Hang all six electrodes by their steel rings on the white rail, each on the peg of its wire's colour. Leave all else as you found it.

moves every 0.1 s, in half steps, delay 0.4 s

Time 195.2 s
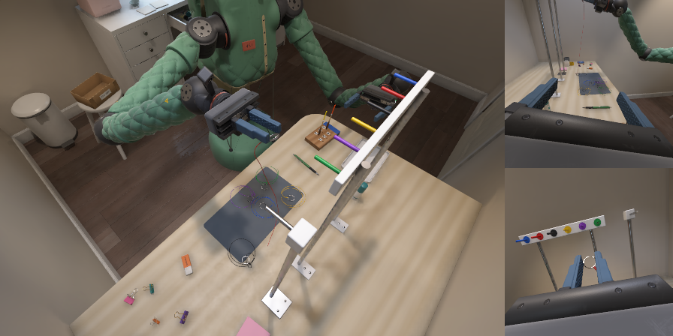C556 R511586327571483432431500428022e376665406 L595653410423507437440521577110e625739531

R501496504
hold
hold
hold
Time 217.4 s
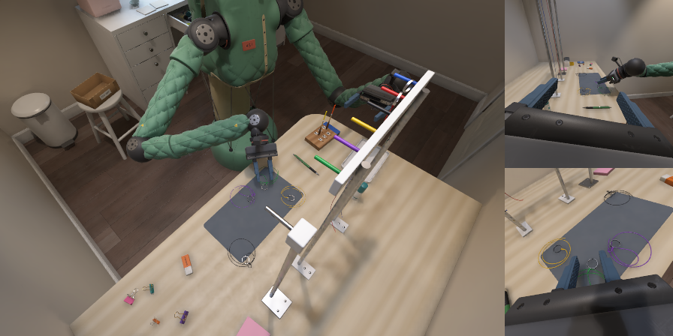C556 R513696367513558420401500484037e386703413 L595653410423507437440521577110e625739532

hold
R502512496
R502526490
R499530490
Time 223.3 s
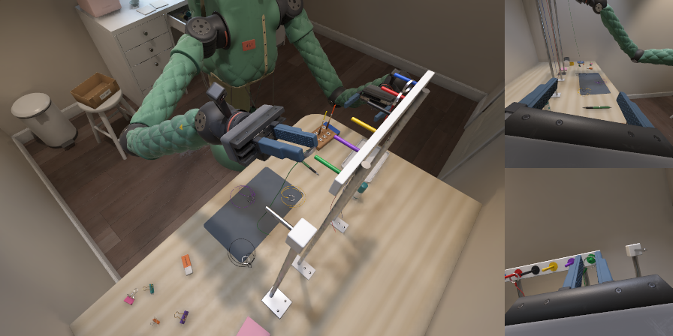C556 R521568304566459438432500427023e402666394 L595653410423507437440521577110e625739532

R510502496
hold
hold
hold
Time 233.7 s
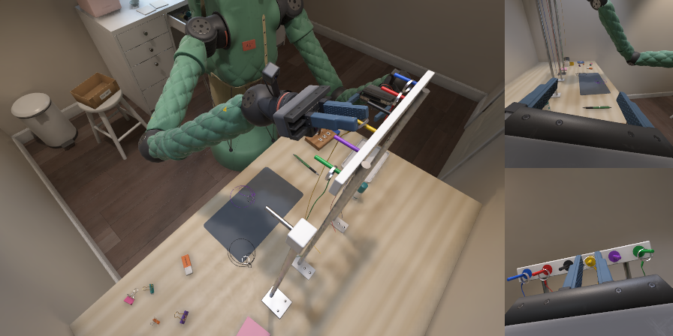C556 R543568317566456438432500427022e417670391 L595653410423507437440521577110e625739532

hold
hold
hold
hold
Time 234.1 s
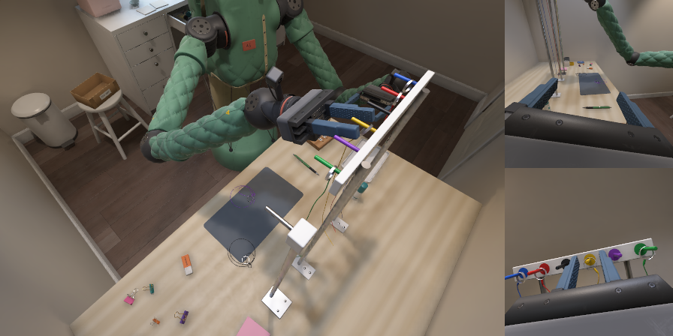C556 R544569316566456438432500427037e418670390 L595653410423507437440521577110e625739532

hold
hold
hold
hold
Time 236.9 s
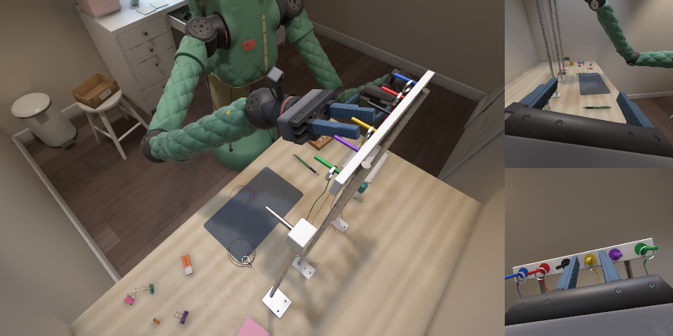C556 R544569316566456438432500427037e418670390 L595653410423507437440521577110e625739532

hold
hold
hold
hold
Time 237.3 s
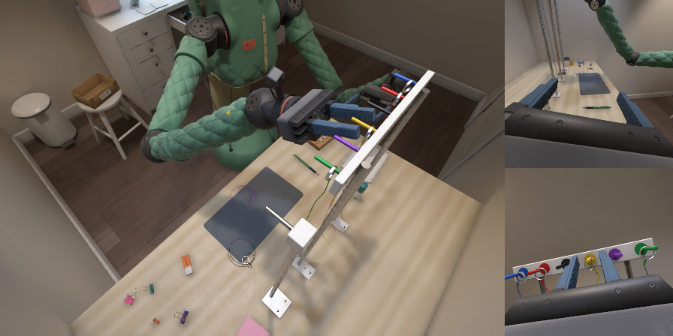C556 R544569316566456438432500427037e418670390 L595653410423507437440521577110e625739532

hold
hold
R483502520503502500500e496516504
R464514538508506503500e470518511
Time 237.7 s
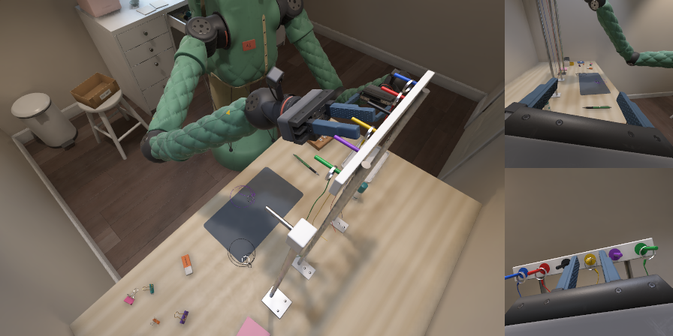C556 R544569316566456438432500427037e418670390 L595653410423507437440521577110e625739532

R449538548514510506500e447518518
R445558549519512510500e435518523
R452578545521514511500e439522525
R460586539521514511500e445524525
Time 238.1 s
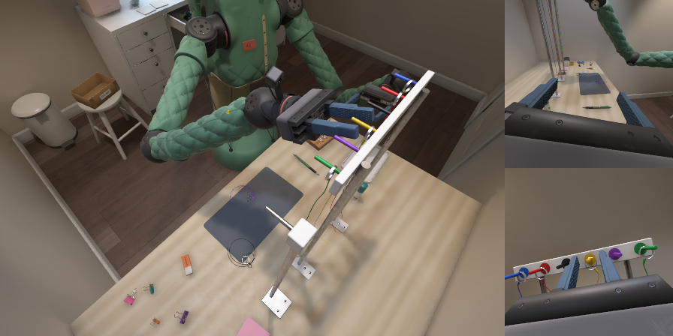C556 R543569317565457438431501427037e417671391 L595653410423507437440521577110e625739532

R467596532522514513500
R470598529523514511500
R471600528523516511500
R473598524522514513500 L501496504
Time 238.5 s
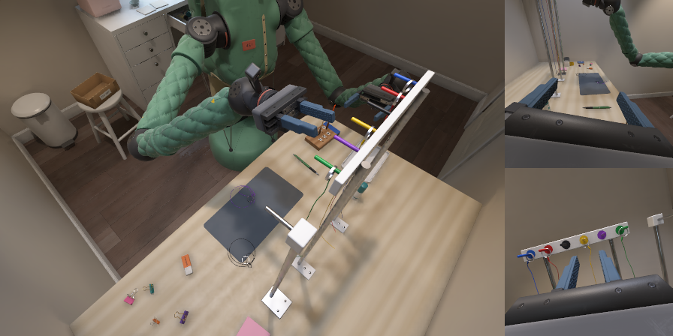C556 R531582327562469427425505434037e402675396 L595653410423507437440521577110e625739532

R475598523522514513500e473518518
R473602524523514511500
R474602525522514510500
R473600527523516511500
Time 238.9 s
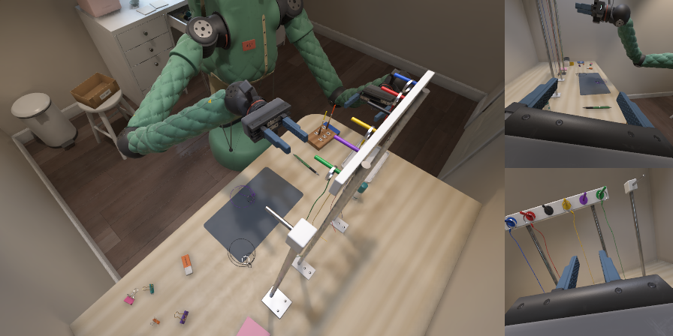C556 R524604333555488417418509444037e390678401 L595653410423507437440521577110e625739532

R473600527522514513500
R473602527522514513500 L500498503
R473600527522514510500
R474600525523514511500
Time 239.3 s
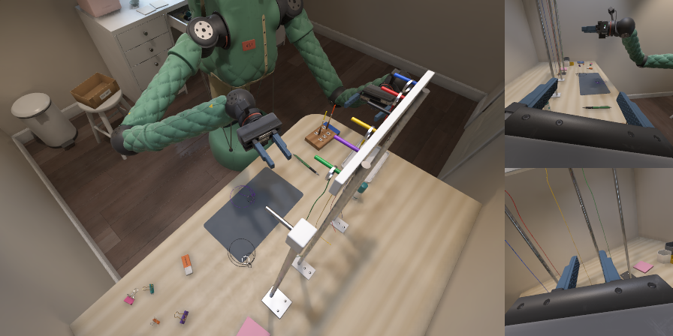C556 R518627338546506412412510454037e382681406 L595653410423507437440521577110e625739532

R473600527523514511500
R473600527523516511500e498526510
R471600528522516513500e501530510
R473598530522514513500
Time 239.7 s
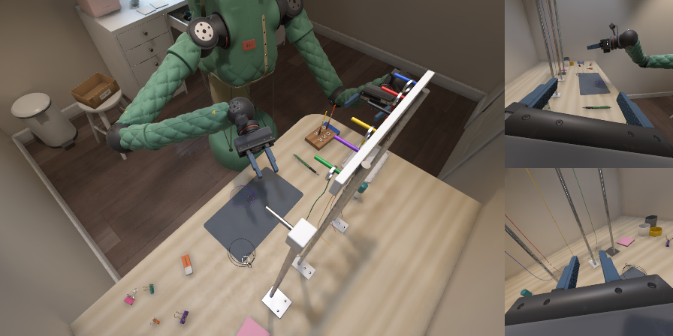C556 R512650343536524410407509466037e377682410 L595653410423507437440521577110e625739532

R471598528522514510500
R473594527522514510500
R480572523515510508500
R486550518510506505500
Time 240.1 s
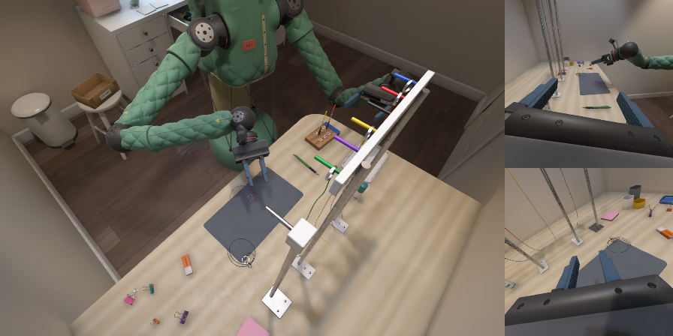C556 R506672349523542412403505477037e374686413 L595653410423507437440521577110e625739532

R492524509505504503500
hold
hold
hold
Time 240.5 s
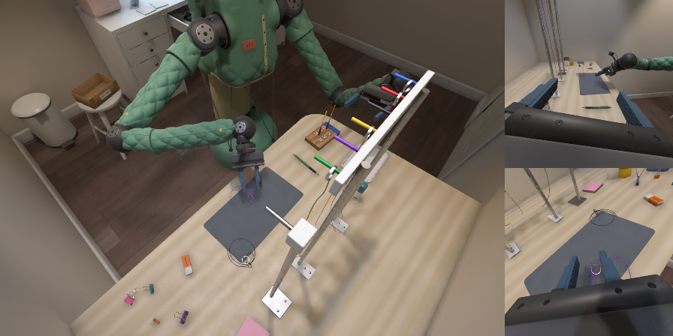C556 R500693354512555417401501487037e372689415 L595653410423507437440521577110e625739532

R502516493500502494500
R501536486501506489500
R501538489
R502524496
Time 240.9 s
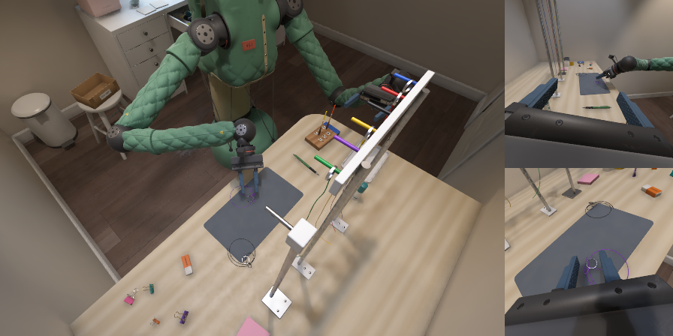C556 R499696355509558419401500489037e372689416 L595653410423507437440521577110e625739532

R501510501
R500500503
hold
R500496503500500500462
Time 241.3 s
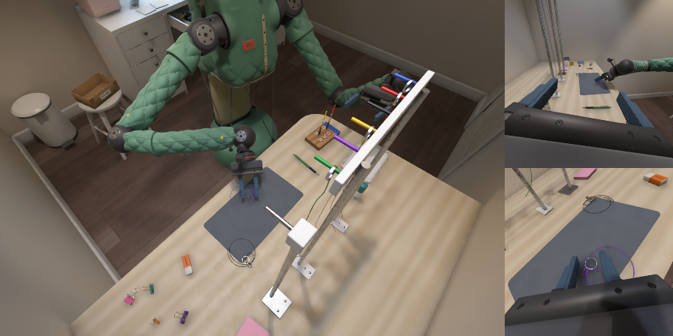C556 R499703352510558419401505491037e371692417 L595653410423507437440521577110e625739532

hold
hold
hold
hold
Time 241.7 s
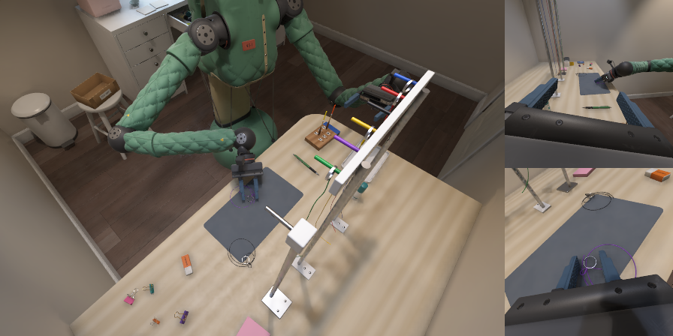C556 R499704352510557419401505491037e371692417 L595653410423507437440521577110e625739532

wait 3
R501466501495498497500
R503434500490494495500
R504408496486490494500
R507394493481488493500
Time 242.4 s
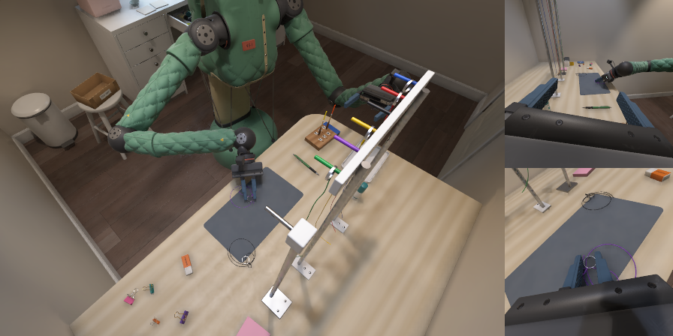C556 R499704352510558419401505491022e371692417 L595653410423507437440521577110e625739532

R510382491478486490500
R512382487478486490500
R514384485476486492500
R514384485475486490500
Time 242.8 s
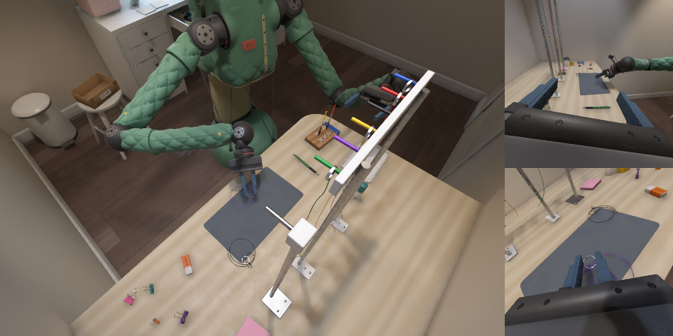C556 R500693352515552416401507487022e370688417 L595653410423507437440521577110e625739532

R513384488477484489500
R513382488478484490500
R513382488476486492500
R514382485476486492500
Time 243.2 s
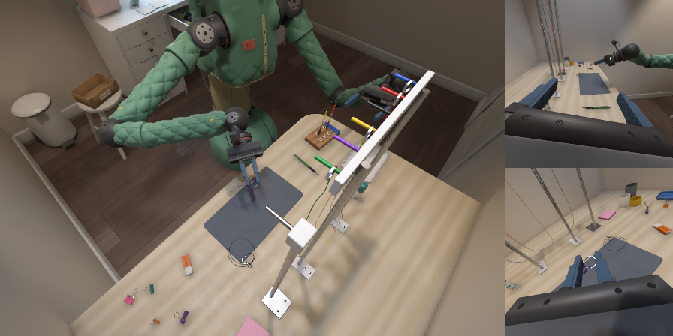C556 R502668348527536411404511475022e368681416 L595653410423507437440521577110e625739532

R514384485478486490500e519500486
R513382488478486490500
R515386487478486490500
R516388485477486489500
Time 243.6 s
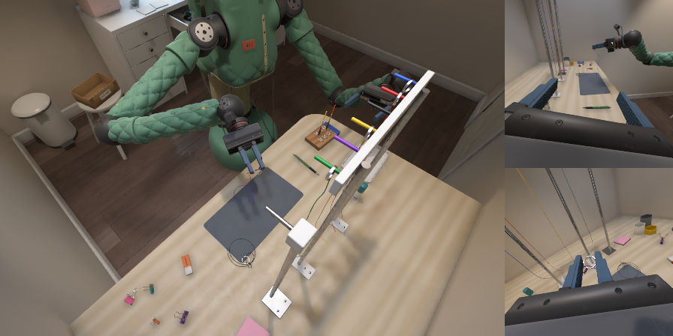C556 R505643345539519410408512463022e368676414 L595653410423507437440521577110e625739532

R518386481475486490500
R518384478476486492500
R520386474478484490500
R524390470477484489500
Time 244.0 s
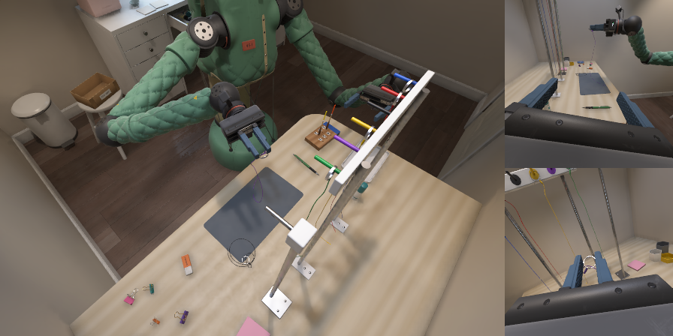C556 R508618341549501413413512452022e371674411 L595653410423507437440521577110e625739532

R528398465477486489500e566506466
R534404457478486490500e572502463
R540414446476486492500e574496463
R540432440478488490500e573498467
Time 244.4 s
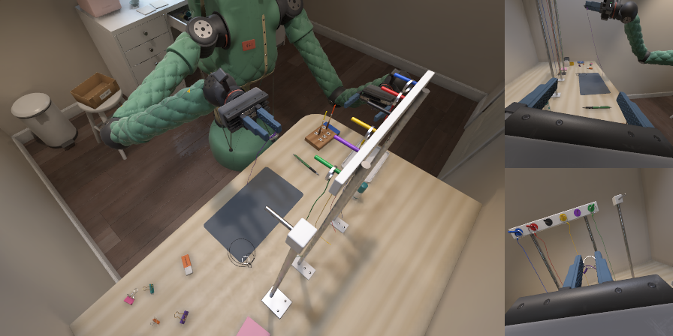C556 R512594336558483420420509441022e379671406 L595653410423507437440521577110e625739532

R537456445483490493500e567500473
R529478458489494497500e552502480 L500496503
R514492480495498497500e529506490
R504496496e513506497
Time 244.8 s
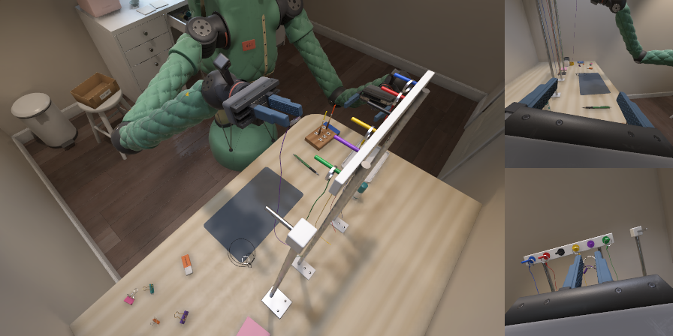C556 R520573325564466431428503431022e392669398 L595653410423507437440521577110e625739532

Re513506497
hold
hold
hold
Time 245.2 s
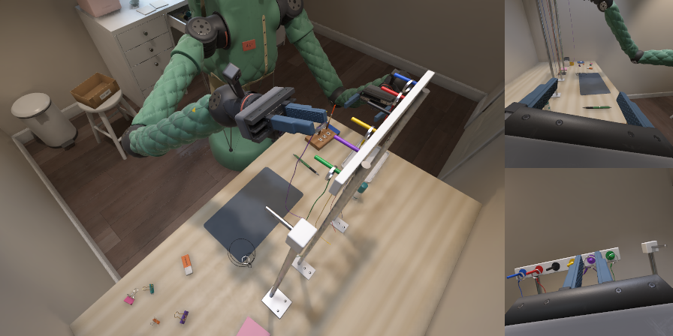C556 R526568315566458438431500427022e401668395 L595653410423507437440521577110e625739532

R512498495
R521498487
R525498483
R522496483
